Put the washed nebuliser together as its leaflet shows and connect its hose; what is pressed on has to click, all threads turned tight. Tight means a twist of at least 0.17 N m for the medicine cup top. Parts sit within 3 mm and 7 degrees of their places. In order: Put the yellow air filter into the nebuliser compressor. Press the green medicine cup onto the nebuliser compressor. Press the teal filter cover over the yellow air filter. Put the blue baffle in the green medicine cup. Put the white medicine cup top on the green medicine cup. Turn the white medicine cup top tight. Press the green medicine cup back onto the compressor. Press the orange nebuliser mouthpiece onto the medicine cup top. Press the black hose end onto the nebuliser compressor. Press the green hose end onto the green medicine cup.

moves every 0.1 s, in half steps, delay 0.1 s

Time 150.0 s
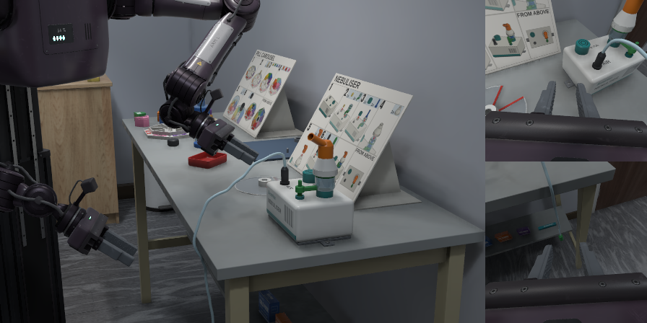C515 R444631552582558503504500400040e331553516 L507595611584549478475500403031e498511665

hold
hold
R498498501
hold
R497498499
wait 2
R506520504500498500500
R516544505500496500500
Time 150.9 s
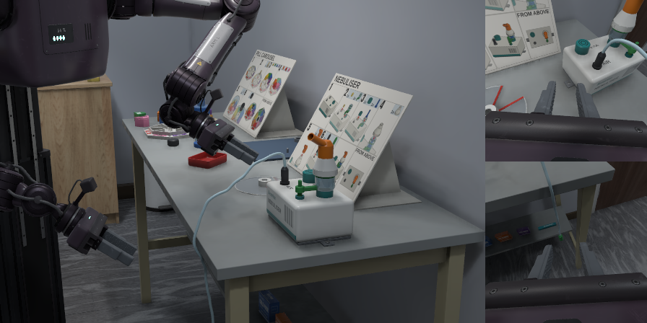C515 R444631552582558503504500400040e332554516 L507595611584549478475500403031e498511665

R527566504500492500500
R532580506502490499500
R533588508502490499500
R534588510500490500500
R536584509500490500500
